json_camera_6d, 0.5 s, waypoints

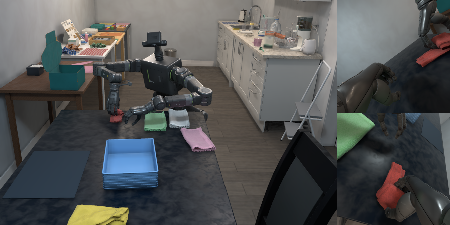R -353 -13 2279, 1 76 65, -13 65 -75, 52, tips 15 13 124, 21 80 125, 4 81 126, -13 81 122, -28 83 109. L -241 59 2067, -47 84 27, 87 40 28, 30, tips 15 -24 124, 21 -69 125, 4 -69 125, -12 -69 122, -28 -71 109. Base. Camera 1632, 2 -93 -37
{"right": {"position": [-0.353, -0.013, 2.279], "rotation": [0.992, 0.073, -0.107, -0.128, 0.649, -0.750], "gripper": 0.052, "thumb": [0.015, 0.013, 0.124], "index": [0.021, 0.080, 0.125], "middle": [0.004, 0.081, 0.126], "ring": [-0.013, 0.081, 0.122], "little": [-0.028, 0.083, 0.109]}, "left": {"position": [-0.241, 0.059, 2.067], "rotation": [-0.123, -0.371, 0.921, 0.873, 0.400, 0.278], "gripper": 0.030, "thumb": [0.015, -0.024, 0.124], "index": [0.021, -0.069, 0.125], "middle": [0.004, -0.069, 0.125], "ring": [-0.012, -0.069, 0.122], "little": [-0.028, -0.071, 0.109]}, "base": [0.000, 0.000, 0.000]}

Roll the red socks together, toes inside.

{"right": {"position": [-0.353, -0.007, 2.289], "rotation": [0.991, 0.071, -0.110, -0.128, 0.365, -0.922], "gripper": 0.055, "thumb": [0.015, 0.013, 0.124], "index": [0.021, 0.082, 0.125], "middle": [0.004, 0.083, 0.126], "ring": [-0.013, 0.083, 0.122], "little": [-0.027, 0.084, 0.109]}, "left": {"position": [-0.241, 0.059, 2.067], "rotation": [-0.123, -0.370, 0.921, 0.873, 0.400, 0.278], "gripper": 0.030, "thumb": [0.015, -0.023, 0.124], "index": [0.021, -0.069, 0.125], "middle": [0.004, -0.069, 0.125], "ring": [-0.012, -0.069, 0.122], "little": [-0.028, -0.071, 0.109]}, "base": [0.000, 0.000, 0.000]}
